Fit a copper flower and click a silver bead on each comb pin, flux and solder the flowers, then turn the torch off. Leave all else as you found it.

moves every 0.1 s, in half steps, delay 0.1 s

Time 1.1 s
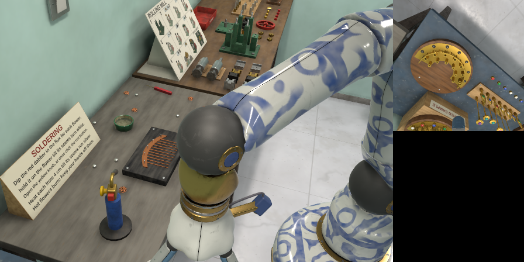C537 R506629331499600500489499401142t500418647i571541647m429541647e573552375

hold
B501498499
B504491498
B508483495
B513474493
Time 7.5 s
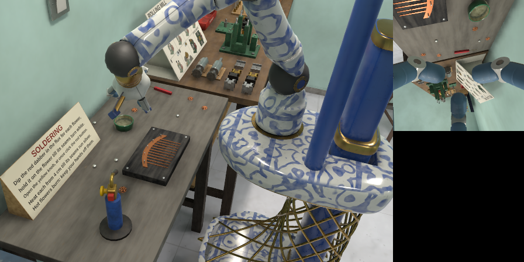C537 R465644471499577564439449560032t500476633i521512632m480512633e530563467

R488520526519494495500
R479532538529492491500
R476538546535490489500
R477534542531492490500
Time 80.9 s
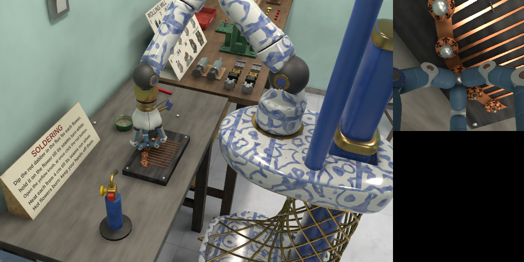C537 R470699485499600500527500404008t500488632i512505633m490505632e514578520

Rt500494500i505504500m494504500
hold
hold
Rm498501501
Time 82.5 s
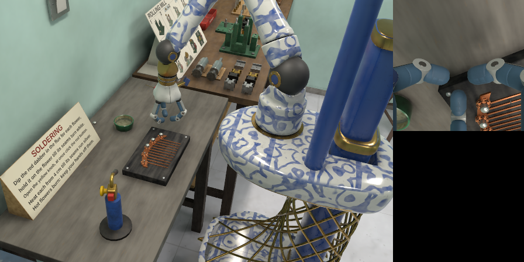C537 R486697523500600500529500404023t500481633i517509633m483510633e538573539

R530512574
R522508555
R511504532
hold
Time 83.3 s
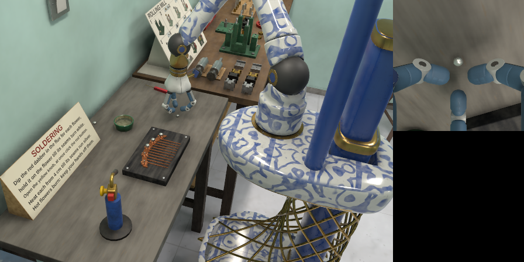C537 R492700538500600500530500405023t500481633i517509633m483510633e544575544

R504524505
R504532505
R504530505
R504526502
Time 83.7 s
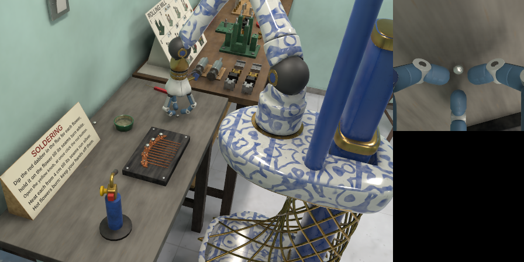C537 R493705539500600500530500405023t500481633i517509633m483510633e541578546

R502520499
hold
R500502500
Re504504505
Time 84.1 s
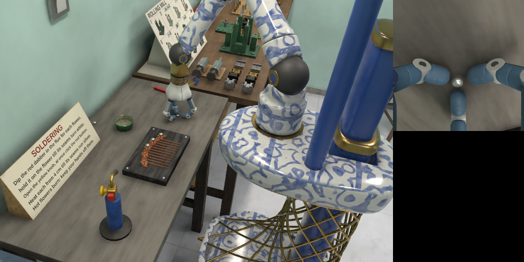C537 R493708539500600500530500405023t500481633i517509633m483510633e539579547

hold
hold
Rt500503500i497499500m503499500
Rt500505500i495498500m505497500
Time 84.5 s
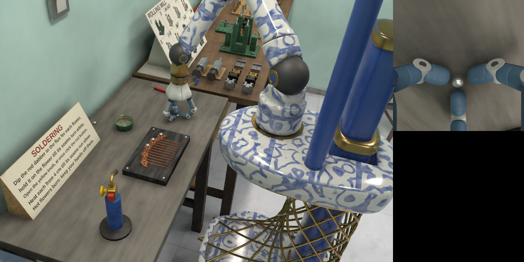C537 R493708539500600500530500405023t500481633i517509633m483510633e540580547

Rt500505500
Rt500504500i495497500m505497500
Rt500504500i496497500m505497500
Rt500504500i495497500m505497500
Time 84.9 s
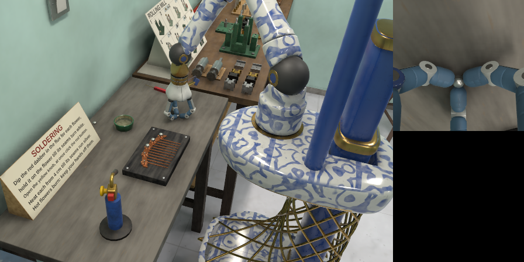C537 R493708539500600500530500405010t500487633i511506633m489506633e540580547

Rt500500499i499499499m501499499
Rt500504497i494497495m506497495
Rt500508493i489494490m511494490
Rt500510492i486492488m514492488
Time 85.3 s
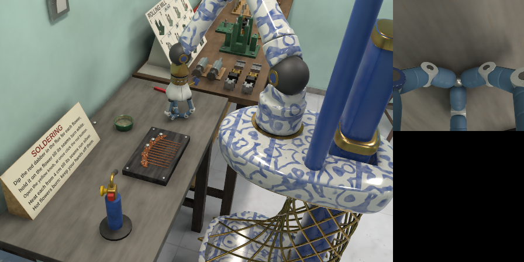C537 R493708539500600500530500405007t500489632i510506632m491505632e540580547

R500498500i487493490m513493490
R500486500t500509494
R499472498
R498452494
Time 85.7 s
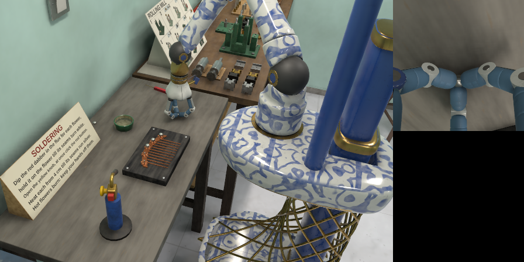C537 R493705539500600500530500405007t500489632i510506632m491505632e541578546

R493438485500498500500
R484448456500494500500
R473466426499492498500
R465484410499490498500
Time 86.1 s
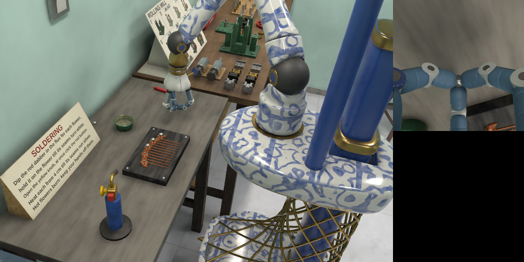C537 R489695530500600500533500406007t500489632i510506632m491505632e543572540

R464494406500490500500
R466498406500490500500
R468498407500490500500e451508473
R465498407499490498500e451512473
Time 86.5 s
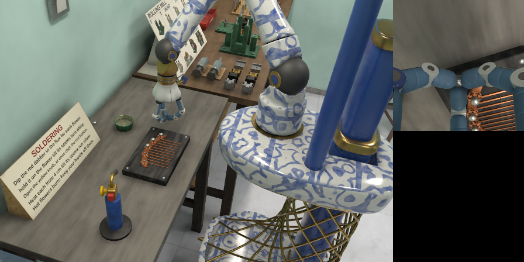C537 R482694510500600501540501409007t500489632i510506632m491505632e532572533

R465496407499492498500e449514467
R464496406498492501500
R465498407498490501500
R467498413500490500500
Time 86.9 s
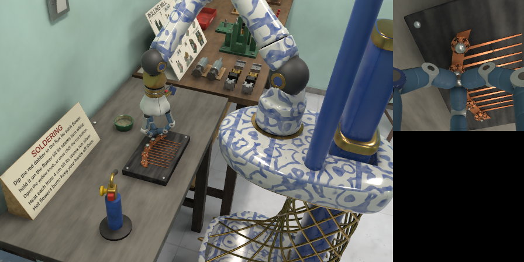C537 R475693492500600500545500411007t500489632i510506632m491505632e524574527

R471498420500492500500
R479498440498494501500
R485498460498496501500
R492498481
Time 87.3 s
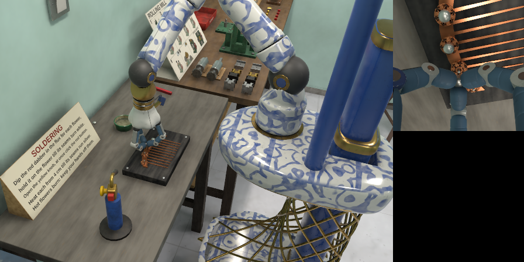C537 R469693476500600500551500414007t500489632i510506632m491505632e514578518

hold
hold
hold
R503512503
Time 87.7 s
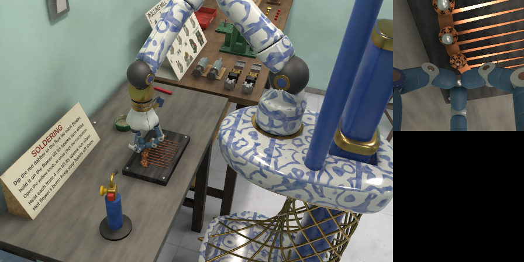C537 R468693475500600500551500414007t500489632i510506632m491505632e514578518

R504524505
R504528505
R503526503
R501520502
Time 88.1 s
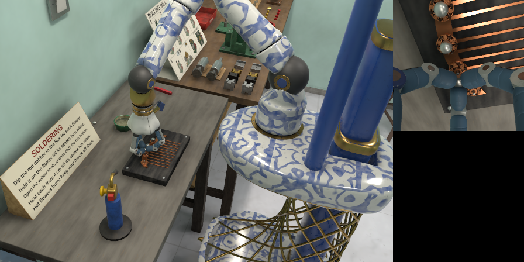C537 R469698476500600500551500414007t500489632i510506632m491505632e511580517

R500514503
hold
R500504500
hold
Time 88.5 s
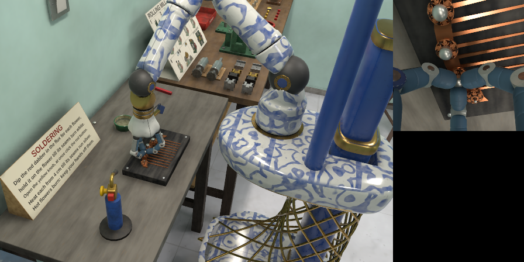C537 R469700476500600500551500414007t500489632i510506632m491505632e511581517

hold
R500510500t500512491i484490485m516490486
R500516500i483489485m517490486
R500522500m517490486
R500524500t500513491i482490485m517490485
R500524500
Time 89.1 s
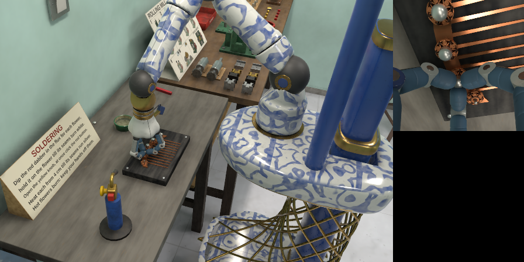C537 R469701476500600500551500414007t500488631i510506631m490505631e510581517

R500522500
R500512500
R500504500
R500498500
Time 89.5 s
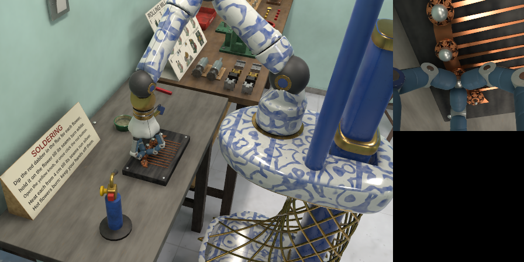C537 R469700476500600500551500414007t500489631i510506631m490506631e510581517

R500494500
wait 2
Rt500510493i486492489m514492489
Rt500503498i495497497m505497497
Rt500499500i501500500m499500500
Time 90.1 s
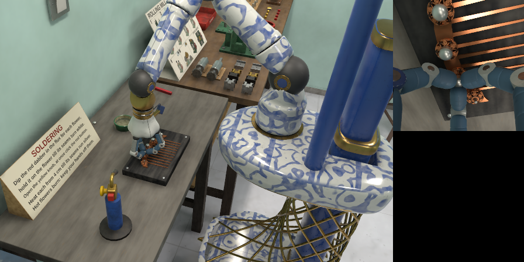C537 R469700476500600500551500414007t500489632i510506632m491505632e511581517

Ri501501500m499501500
Rt500498500i502501500m498501500
Rt500497500i502502500m498501500
Rt500494500i505503500m495503500
Ri505503500m495503500
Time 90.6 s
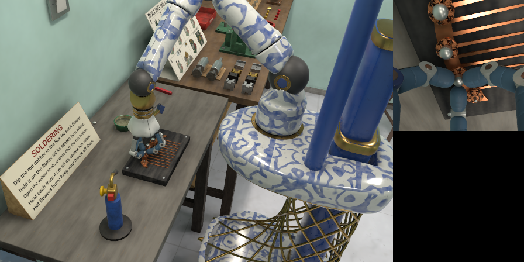C537 R469700476500600500551500414014t500485632i513508632m487507632e511581517

Rt500496500
hold
R500496500m499501500
R500478500e510492510
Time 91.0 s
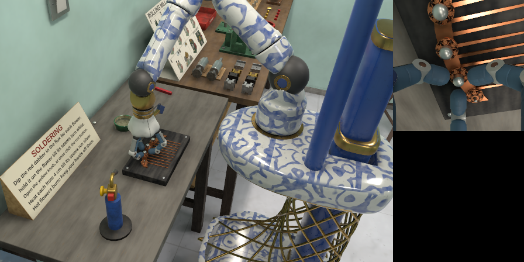C537 R469699476500600500551500414022t500481632i516510632m484509632e511581517

R500454500
R501426502
R500404503
R499396511
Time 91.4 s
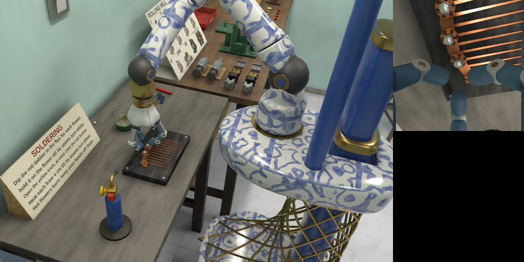C537 R469685476500600500551500414023t500481632i517510632m484510632e519574519

R499404527501502502500
R499442558503506503500
R500488588501508504500
R498518605502510506500
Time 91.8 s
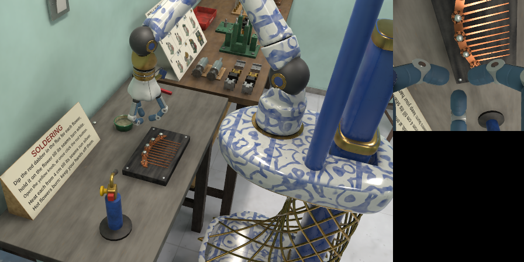C537 R469672485498600501548502412023t500481632i517510632m484510632e528567520

R500532607502510506500e526508541
R493538602504512507500e514516543
R481540599502512509500e503520539
R460542587505512509500e483528530
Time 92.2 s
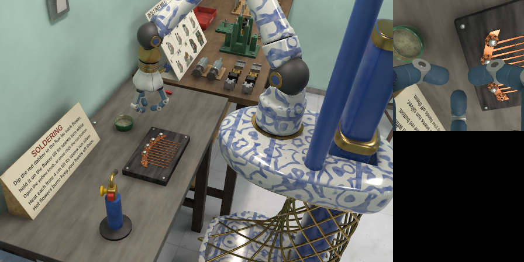C537 R467680510492600503540506409023t500481632i517510632m483510632e533570531

R439546571505514509500
R419544546505514509500
R405542526506512511500
R397540510506512511500
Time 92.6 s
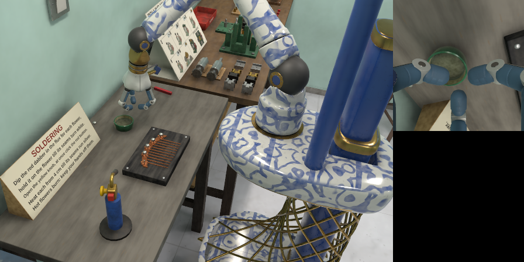C537 R451689522487599507531510405023t500481632i517510632m483510632e523580535

R395536501505510509500
R398534499505510509500
R405532495505510509500
R425524494505508506500
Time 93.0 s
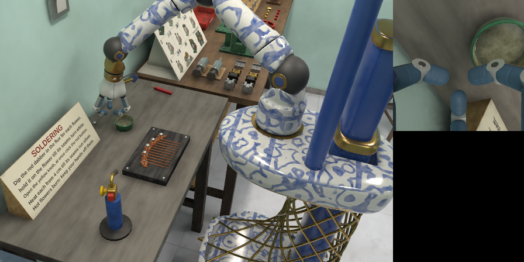C537 R430697522483598510523514404023t500481632i517510632m484510632e509594531

R449516495504504505500
R472506497
hold
hold
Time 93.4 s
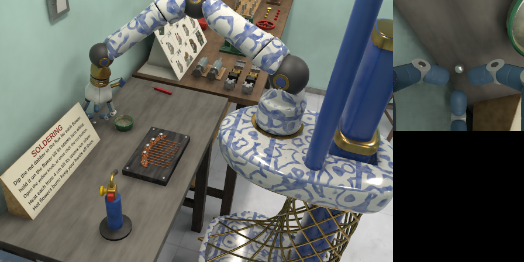C537 R423699522481598512521516404023t500481632i517510632m484510632e504598528

hold
hold
R496512498497500500500t500503500i498498500m502499500
R489526496495502497500t500505500i496497500m504498500
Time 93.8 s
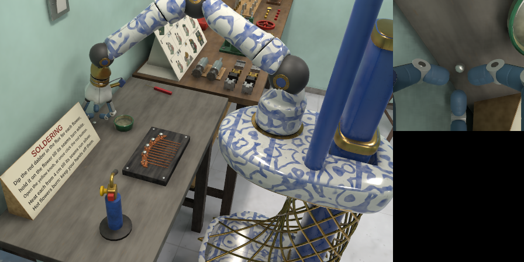C537 R423699522481597512521516404023t500481632i517510632m484510632e504598528

R489530496495502497500m504498500e488536507
R492528496496500498500t500503498i496498497m504497497
R494522499t500501500i499499500m501499500
R497518500t500503498i495497497m505497497
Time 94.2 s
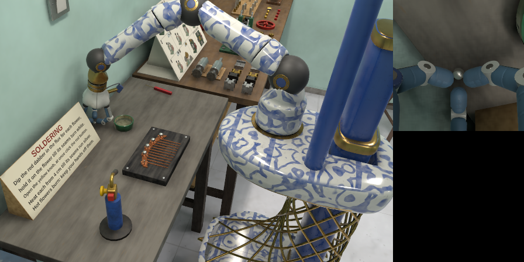C537 R421705521483598509521512403012t500486631i512507631m488507631e502605529

R498510501t500507496i489494493m511494493
R500502500t500501500i498499499m501499499
Rt500498503i504502503m496502504
hold
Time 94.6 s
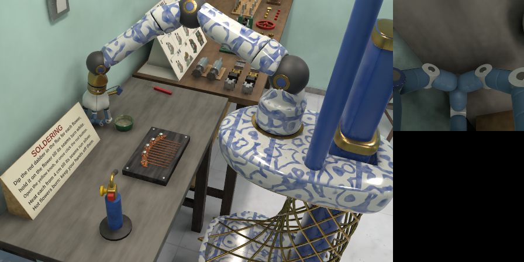C537 R421707521483598509521512403003t500490630i508504629m492504629e501607529

Rt500497503m496503504
Rt500500501i500501501
Rt500506499i496498500
Rt500506499i496498500
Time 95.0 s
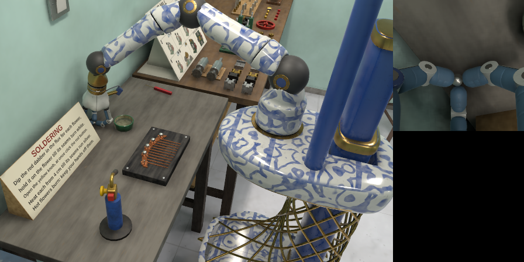C537 R421707521483598509521512403010t500488633i511506633m488507633e501607529

Rt500505500i496498500
Rt500499500i499500500m501499499
Rt500502498i497498497m504497497
Rt500503497i496497496m506496496
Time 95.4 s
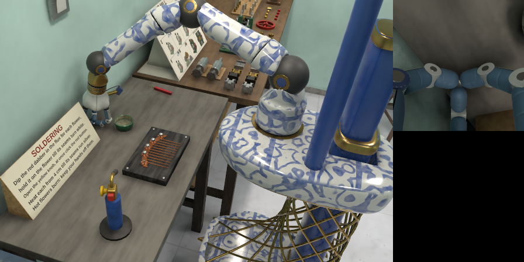C537 R421707521483598509521512403007t500491633i509505633m488507632e501606529

R503500497498506501500t500503498i497498497m504498498
R511500494497514500500i498498498m503498498
R514500491497520500500
R515500490496522501500
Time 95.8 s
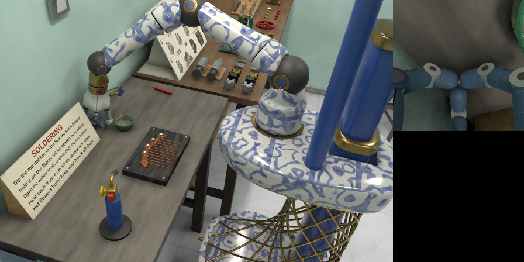C537 R422707520483598509512511401007t500491633i509505632m488507632e502605528

R517500489496522501500
R520500489496524501500
R517500489496524501500
R515500490494522499500
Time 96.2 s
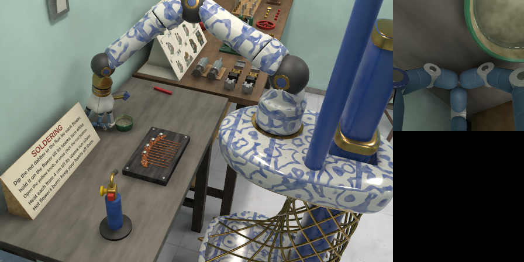C537 R426707518483598508495508400007t500491633i509505632m488507632e503601527

R511500494497514500500
hold
R502500499
hold
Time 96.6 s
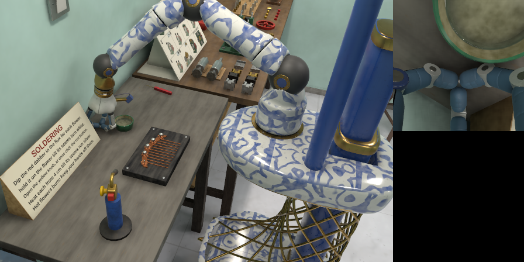C537 R427707517484598508489506401007t500491633i509505632m488507632e503600527

Ri498499499
Rt500501499i499500499m501499499
Rt500499500i501500500m499500500
hold
Rt500498500i502501500m498501500
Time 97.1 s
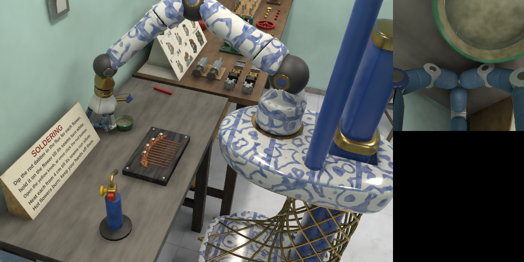C537 R427707517484598508489506401007t500490632i509505632m488507632e503600527

Rt500494500i504503500m496503500
Rt500491500i507504500m494504500
Rm496502500
Rm499501500
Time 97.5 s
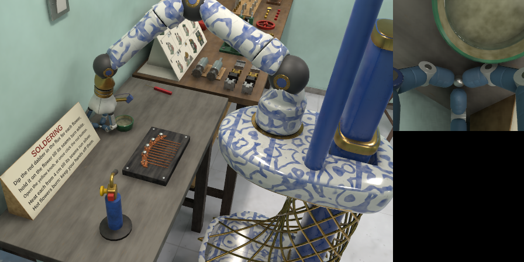C537 R427707517484598508489506401020t500483633i514508632m483510632e503600527

hold
hold
R500490500
R500478500
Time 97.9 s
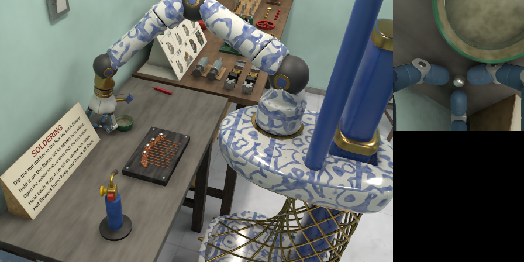C537 R427707517484598508489506401023t500481633i517509632m483510632e503600527

R498470501496502493500
R497470503490504482500
R496478501488502476500
R497486500489502480500
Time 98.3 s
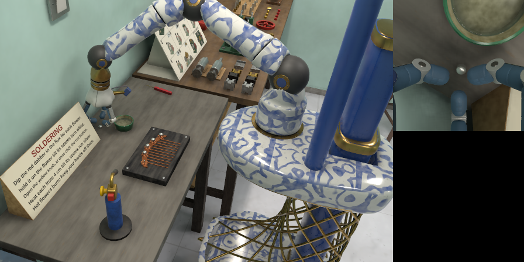C537 R427701517492600504487503401023t500481633i517509632m483510632e503600527

R499492498494502489500
hold
R500500500499500498500
hold
